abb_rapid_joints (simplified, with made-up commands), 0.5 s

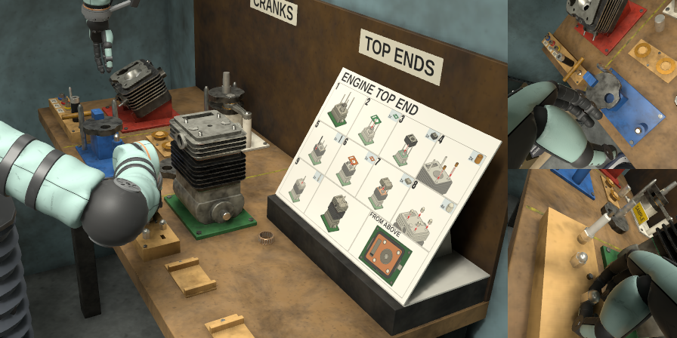R joints 57 52 -70 113 61 -54 41, 439 -78 807, 0 0 -100, 60 80 0, 6, tips 14 25 90, 15 50 91, 5 37 62. L joints 119 73 -104 112 -107 104 -67, 455 230 1047, -1 -42 -91, 0 -91 42, 32, tips 13 -16 105, 20 -61 105, 5 -62 105. Torso joints 239. Base. Camera 96 -1165 1477, 42 79 -44, 89 -46 2
T_ROB_R: MoveAbsJ [56.5,52.1,-70.3,112.7,61.4,-53.9,40.9], v10, fine, tool0;
T_ROB_R: g_MoveTo 5.6;
T_ROB_R: Set_thumb [14.5,25.1,90.4];
T_ROB_R: Set_index [15.1,49.9,91.4];
T_ROB_R: Set_middle [5.3,36.6,61.9];
T_ROB_L: MoveAbsJ [119.1,73.4,-103.5,111.6,-106.7,104.2,-67.0], v10, fine, tool0;
T_ROB_L: g_MoveTo 32.5;
T_ROB_L: Set_thumb [12.8,-16.4,104.9];
T_ROB_L: Set_index [20.3,-61.2,105.4];
T_ROB_L: Set_middle [5.1,-61.8,105.3];
Set_torso [238.7];
Set_base [0.0,0.0,0.0];

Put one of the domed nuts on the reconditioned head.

T_ROB_R: g_MoveTo 0.0;
T_ROB_R: Set_thumb [14.8,31.0,88.4];
T_ROB_R: Set_index [15.9,46.1,89.3];
T_ROB_R: Set_middle [5.3,36.6,57.2];
T_ROB_L: g_MoveTo 32.6;
T_ROB_L: Set_thumb [12.4,-16.1,104.9];
T_ROB_L: Set_index [20.5,-61.4,105.8];
T_ROB_L: Set_middle [5.0,-62.1,105.2];
Set_base [0.0,-0.1,0.0];
